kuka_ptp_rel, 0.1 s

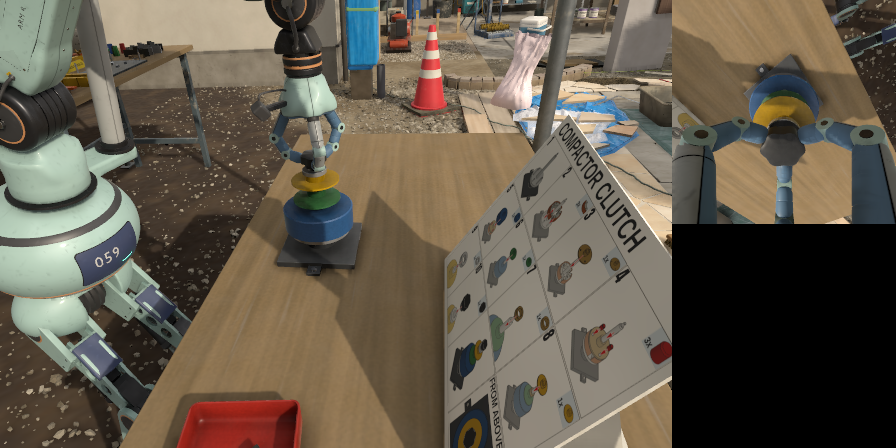R joints -13 20 90 -3 59 -114, 492 115 171, 1 0 -100, -63 78 -1, 36, tips 0 -27 132, 22 12 131, -22 13 131. Torso joints 216. Base. Camera 837 -500 480, -38 76 -52, 91 41 -6

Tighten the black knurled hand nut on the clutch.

PTP_REL {A1 -0.04, A2 0.02, A3 -0.01, A4 -0.15, A5 0.00, A6 11.31}
GRIP(21.1)
SET_middle({middle_x 0.8, middle_y -1.0, middle_z -0.4})
